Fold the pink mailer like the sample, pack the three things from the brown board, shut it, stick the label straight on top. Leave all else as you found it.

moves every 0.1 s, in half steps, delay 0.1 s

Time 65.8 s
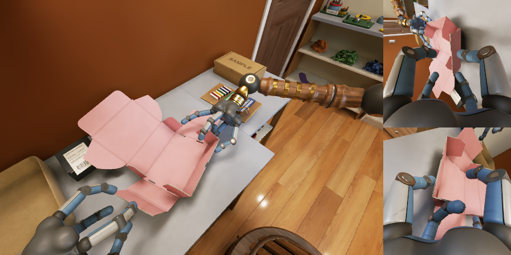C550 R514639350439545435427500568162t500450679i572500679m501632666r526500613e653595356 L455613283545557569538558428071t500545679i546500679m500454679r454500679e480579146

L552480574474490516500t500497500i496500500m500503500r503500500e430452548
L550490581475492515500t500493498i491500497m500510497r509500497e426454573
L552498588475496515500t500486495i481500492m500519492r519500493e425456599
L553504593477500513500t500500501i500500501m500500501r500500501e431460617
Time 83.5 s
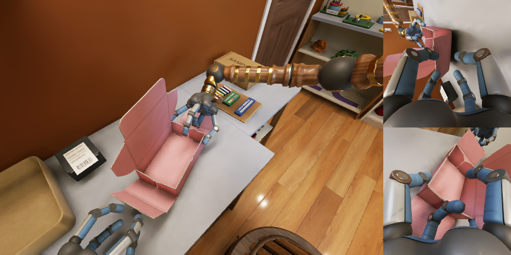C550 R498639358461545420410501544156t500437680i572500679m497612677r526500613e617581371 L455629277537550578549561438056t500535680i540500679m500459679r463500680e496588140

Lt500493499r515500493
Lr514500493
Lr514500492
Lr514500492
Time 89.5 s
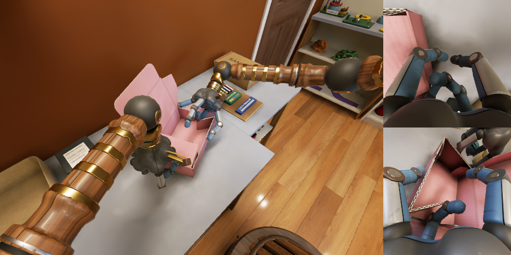C550 R500638365453545424415499552196t500421678i572500679m486636661r527500612e623582370 L469642318497600493536495407028t500525679i524515672m485477671r526500613e452555221

L519506523
hold
hold
hold
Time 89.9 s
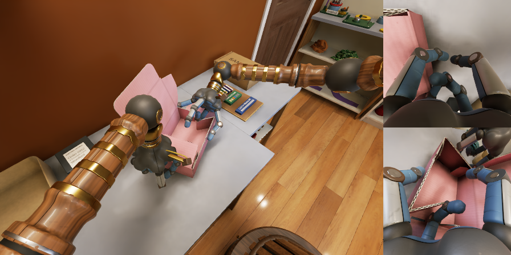C550 R500638365453545424415498552196t500421678i572500679m487636662r527500612e623582370 L470642318496600493536495407027t500525679i524517674m483478672r526500613e452555221

hold
hold
hold
hold
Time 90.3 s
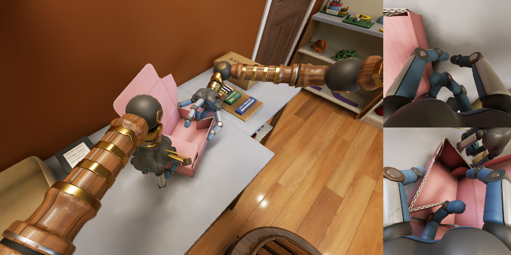C550 R500638365453545424415498552196t500421678i572500679m487636662r527500612e623582370 L470642318496600493536495407027t500525679i524517674m483478672r526500613e452555222

hold
hold
hold
hold
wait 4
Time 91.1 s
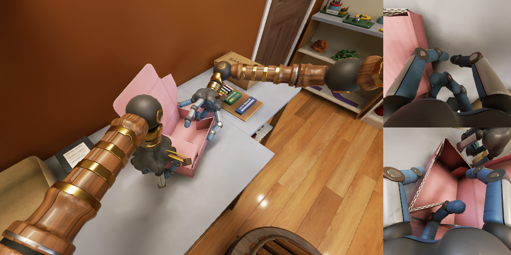C550 R500638365453545424415498552196t500421678i572500679m487636662r527500612e623582370 L469642318496600493536495407027t500525679i524517674m482478672r526500613e452555222

hold
hold
hold
hold
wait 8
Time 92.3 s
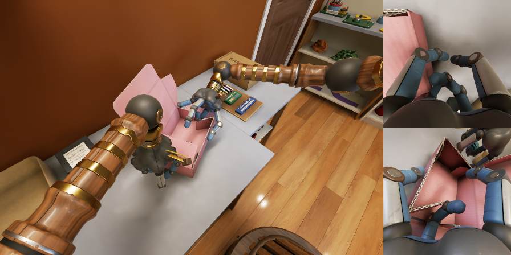C550 R500638365453545424415498552196t500421678i572500679m487636662r527500612e623582370 L469642318496600493536495407027t500525679i524517674m482478672r526500613e452555222

hold
hold
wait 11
L514506512
L508506500
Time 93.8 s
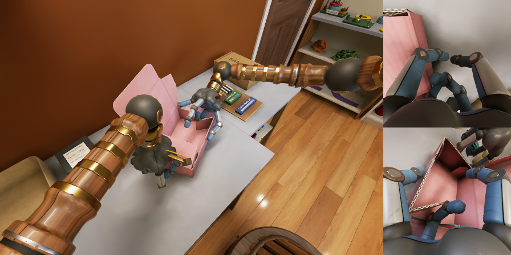C550 R500638365453545424415498552196t500421678i572500679m487636662r527500612e623582370 L469642318496600493536494407027t500525679i524517674m482478672r526500613e452555222

L505506493
L502506490
L499508487i511489503m511488505
L496508484i510489502m511487505
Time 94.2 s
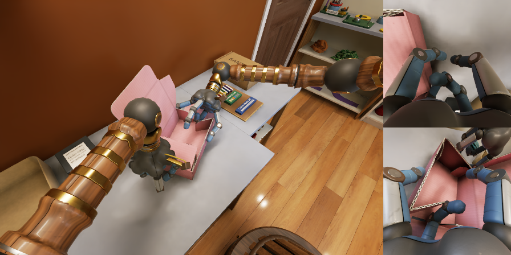C550 R499638363454545424414498551195t500421679i572500679m491636662r527500612e622583370 L468642314495600492535494407030t500525679i529512676m485476674r526500613e451555218

L494508481i509489501m511486506e498490515
L492508480i510489501m511486505
L495508488i511489501m511486505
Li512489502m511487503
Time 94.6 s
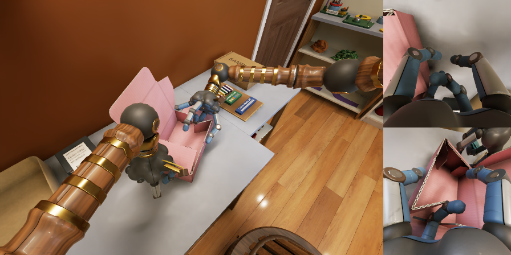C550 R498639361455545423413498550190t500425679i572500679m494634664r527500612e621583370 L467642309494599491535494406036t500525679i538504677m491469677r526500613e450554215

L503506503
hold
hold
hold
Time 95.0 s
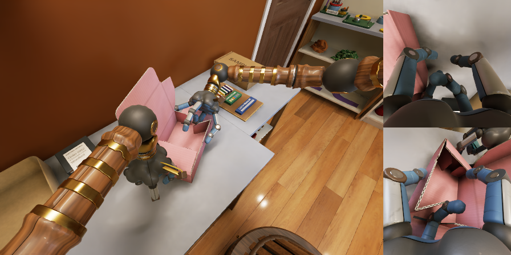C550 R498639361455545423413499549189t500425679i572500679m494634664r527500612e621582370 L466642308494599491534494406040t500525679i544499679m496466678r526500613e450554214

hold
hold
hold
hold
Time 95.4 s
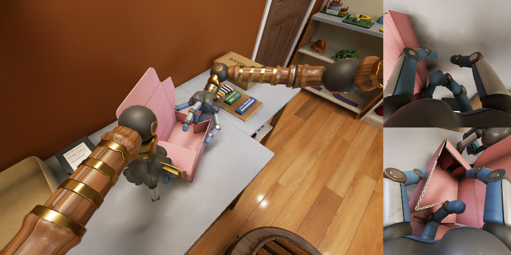C550 R498639361455545423413499549189t500426679i572500679m494634664r527500612e621582370 L466642308494599491534494406040t500525679i544499679m496466678r526500613e450554214

hold
hold
hold
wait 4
Li497503500m508491500
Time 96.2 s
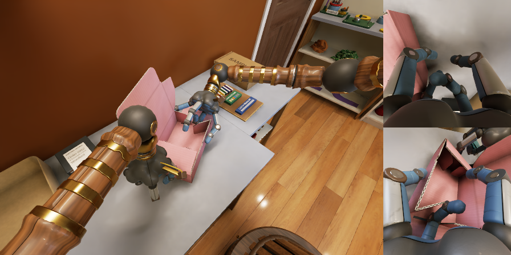C550 R498639361456545422413499549189t500426679i572500679m494634664r527500612e621582370 L466642308494599491534494406040t500525679i544499679m496466678r526500613e450554214

Li495504500m511492499
Li493505500m511492499
Lm511490501
Li500499500m511486503
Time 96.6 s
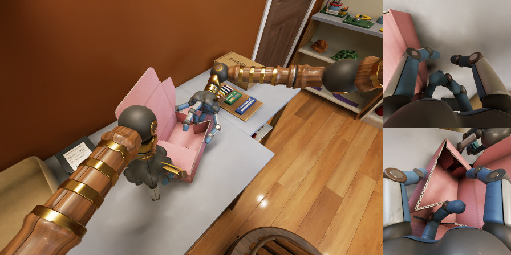C550 R498639361455545422413499550189t500425679i572500679m493634664r527500612e621583370 L466642308494599491536494407037t500525679i539503679m497468675r526500613e450554214

Li503497500m511484505
Li504497500
L508504500500504497500m511484504
L514506495512502492500i504498500m511484504
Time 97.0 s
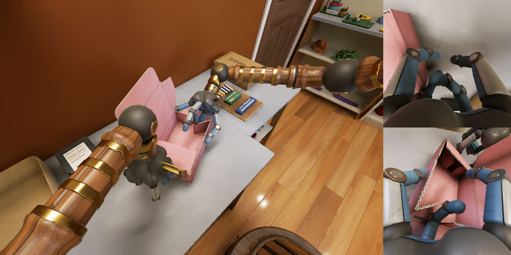C550 R498639361455545422413500550189t500425679i572500679m493633664r527500612e621583370 L466643308494599492537494407040t500525679i540501679m497466677r526500613e450554214

Rt500503500r499500501 L519504491520502490500i506497500m511484504
Rt500505499 L520500490525502488500i503498500m511485503
Rt500510499 L520498490526500490500i500500501m511487502
Rt500520498 L520498492526500490500i498501500m510489500e517528436
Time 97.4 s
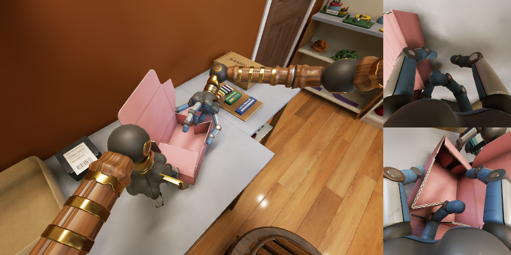C550 R498639360457545422412500548186t500418679i572500679m494624671r526500613e620583370 L469643306502600509539508408044t500525679i545499679m501461680r526500613e451560199

Rt500529497 L520500495526500490500m509491499e521528437
Rt500530497 L521500497526500490500m507492499e527534437
L523500498527500488500m505491499e534538439
L526502498529500490500m504491500e538538441
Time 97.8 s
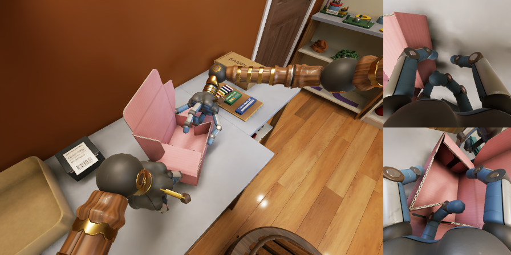C550 R498639359459545421411500546185t500418678i572500679m496623671r526500613e619582370 L473643305509595530544523413047t500525679i543500679m501459678r526500613e457568182

L526502498527500491500m505490502
L526500498527500491500m507493503
L524500500529500490500m510498502
L526502498529500490500m511502502
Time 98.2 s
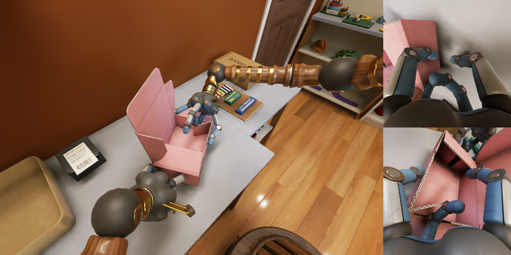C550 R498639358460545420410500544185t500419678i572500679m497623671r526500613e618581371 L477643305514585550549538421051t500525679i543500679m497455678r526500613e467577167

L526502498529500490500m511505501
L523502498529498490500m510505501
L516500499520498492500m507500502
Lm503494502
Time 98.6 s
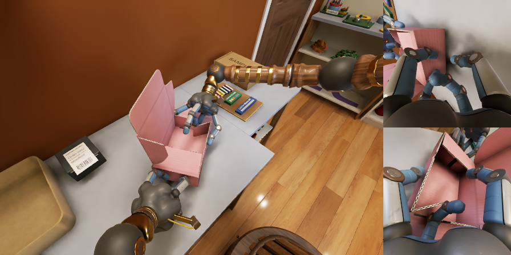C550 R498639358461545420410500544183t500420678i572500679m498622672r526500613e617581371 L481644305519572567554549432042t500525679i543500679m505464679r526500613e479584156

Li499500500m498489502
Lm494491500
Lm491492499
Lm492492499
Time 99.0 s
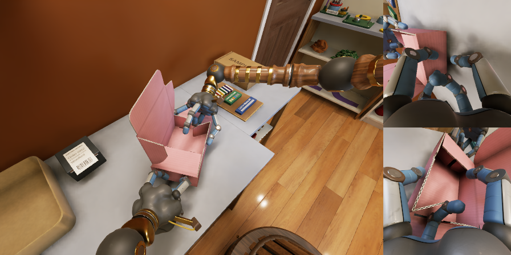C550 R498639358461545420410500544182t500422679i572500679m498622671r526500613e617581371 L482644306520571568555550433045t500525679i542500679m500461678r526500613e481585154

Li502499501m495491500
Li504498501m502492501
Li505497502m509495503
Rt500493500m503493505 Li506497502m511500502
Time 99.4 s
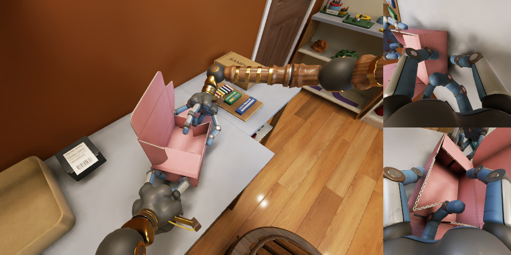C550 R498639358461545420410500544182t500422679i572500679m498622671r526500613e617581371 L482644306520571568554550432051t500525679i541500679m494455677r526500613e481585154

Rt500488499m506494504 Li506497502m511506502
Rt500485499m508494504
Rt500488499m508494504
Rt500498501m505494504
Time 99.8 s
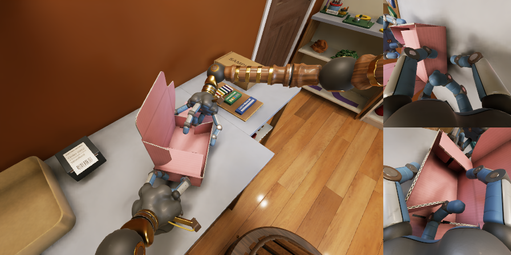C550 R498639358460545420410500544195t500406677i572500679m503621673r526500613e617581371 L482643305520571568554550432044t500525679i546500680m502462679r526500613e481585154

Rt500510502m500492505
Li494499497m495491500
Rt500516500m493496501 Li491499496m492491500
Rt500521499m491498500 Li490499496m490492499
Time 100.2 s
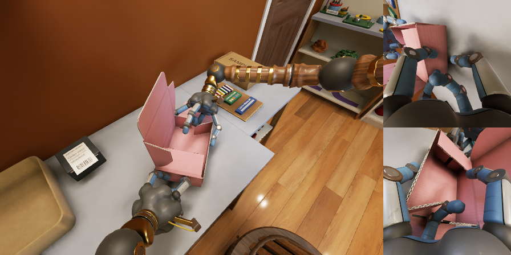C550 R498639358460545420411500545193t500409679i572500679m503621674r526500613e617581371 L482643305520571568554550432042t500525679i543500679m500463678r526500613e480585154

Rt500523498m490499499 Lm494488501
Rt500524498m494493503 Li502500501m500488503
Rt500519499m501486506 Li505500502m508491503
Rt500513501m503483508 Li506500503m511499503
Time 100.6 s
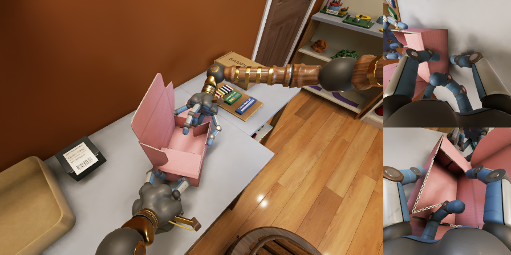C550 R498639358461545420410500544187t500421677i572500679m492627669r526500613e617581370 L482644306520571568554550432053t500525679i537499677m493453678r526500613e480585154

L504496499503500500500m511505502
R502502496 L511490500514500498500m511507501
R500506494 L517482501524498494500m511509500
R500506494 L518478502529496493500m510506499
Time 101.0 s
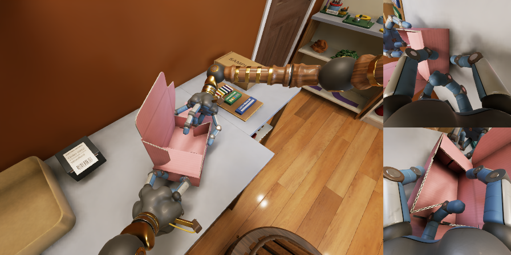C550 R498640358461545420410500544183t500419678i572500679m495621672r526500613e617581371 L483642306520566573556553437045t500525679i542499679m501460680r526500613e483586152

R499504496 L518478505527496497500m507501499
R500504497 L515480513514498506500i501500500m501492499
L515480522502500514500i503500500m494493499
L514480530495500521500i507499501m489492500
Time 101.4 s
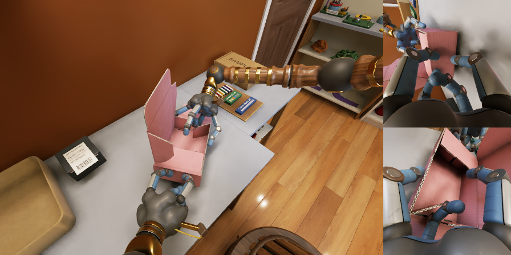C550 R498641358461545420410500544183t500419678i572500679m496622672r526500613e616581370 L485637307517555582557562446039t500525679i538501677m505466676r526500613e491589147

L511482533489498524500i514498504m489487503
L507486526492498515500i515495505m491485504
Li515492505m499485505
hold
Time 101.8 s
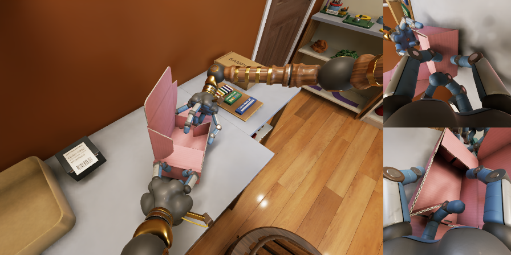C550 R499640360461545420410501544184t500420678i572500679m494624670r526500613e616581370 L486635311510561579549566443041t500525679i532504674m491464674r526500613e492593151

hold
Rt500495500
Rt500491500
Rt500489500
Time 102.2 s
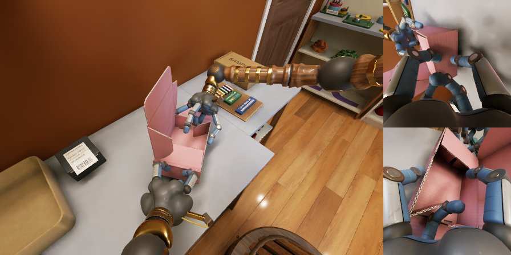C550 R498641360460545420411501545187t500418678i572500679m493624670r526500613e616581370 L486635311510560579549566443042t500525679i534502674m492463675r526500613e492593151

Rt500491500
Rt500497501 L503502506
R501500483t500505501 L500504503i502497503m511496503
L500506500i500495503
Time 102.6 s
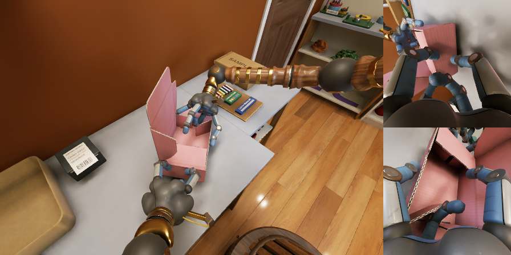C550 R498641359459545420411501546195t500406678i572500679m493620672r526500613e617582370 L486635311510560579549566443044t500525679i540502676m493461676r526500613e492593152

L501506499i499493502m511497503
Rt500517499 L501508499i500491502m511494503
Rt500522499 L501512499i504491503m511491503
Rt500527499 L504514499i507493503m511488504
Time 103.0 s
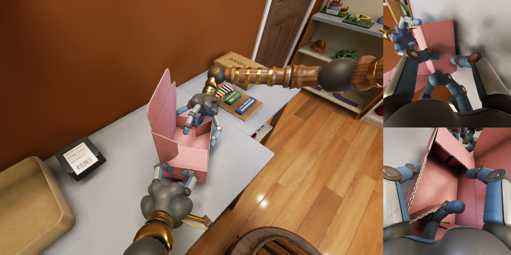C550 R498641359460545420411500545193t500408678i572500679m493620672r526500613e617582370 L485636310509560579549566444042t500525679i538498678m500463677r526500613e493593150

Rt500533499 L504514499
L503514497
Rt500530499 L504514496
L505510493i502511499m492498501
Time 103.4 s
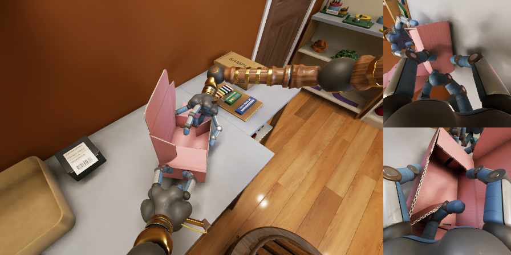C550 R498641358461545420410500544194t500413677i572500679m494626669r526500613e616582370 L485640308509560579549566444047t500525679i542492680m506458678r526500613e493592149

L502504487i502511498m489498501
L499500484i500511498m489498501
L497498481i499502499m495499500
L498496486i499498501m502501500
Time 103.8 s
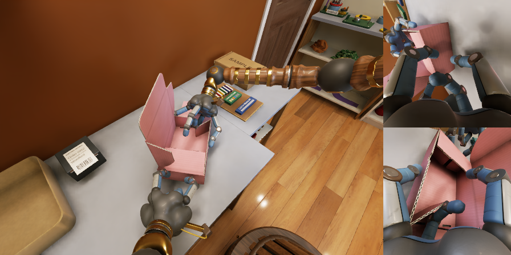C550 R498641357461545420410500544193t500414678i572500679m495627669r526500613e616582370 L485640305509560579549566444049t500525679i543504678m495457679r526500613e493591147

L500498492i499496501m505501500
hold
hold
L521486505501496499500
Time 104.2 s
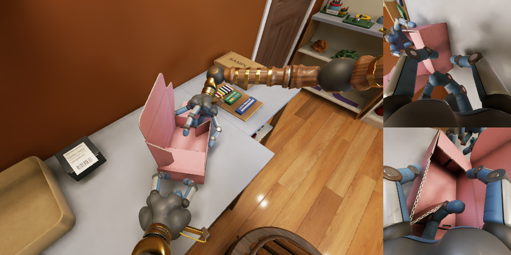C550 R498641358461545420410500544193t500414678i572500679m495627669r526500613e616582370 L484640304509561579549566443048t500525679i542500679m499457679r526500613e493590145

L538472511502494496500
L543466515502492496500e518520511
L540470514500492497500e505510512
L533478521494494500500e503520530
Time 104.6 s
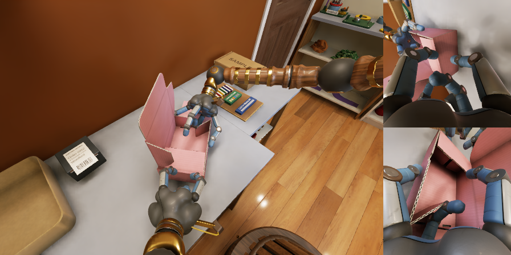C550 R498641358461545420410500544193t500414678i572500679m495627669r526500613e616582370 L491635306507560580553565447048t500525679i542500679m500457679r526500613e497593146

L524486526486494499500
L516494529480494502500m500500499
L509498524474496505500m501500499
L504500516473498506500
